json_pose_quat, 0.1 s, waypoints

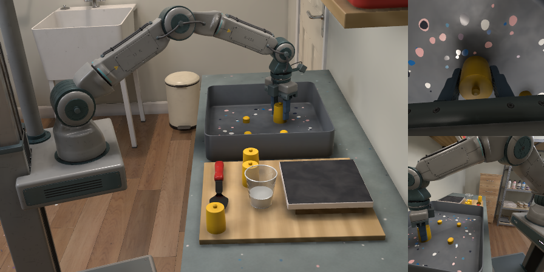R 722 28 32, 0 1 -100, 32 -95 -1, 44. Base. Camera 96 -1356 734, 22 86 -46, 96 -28 -6
{"arm": {"position": [0.722, 0.028, 0.032], "rotation": [0.007, -0.987, -0.160, -0.002], "gripper": 0.044}, "base": [0.000, 0.000, 0.000]}

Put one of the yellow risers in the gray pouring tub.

{"arm": {"position": [0.723, 0.026, 0.028], "gripper": 0.034}}
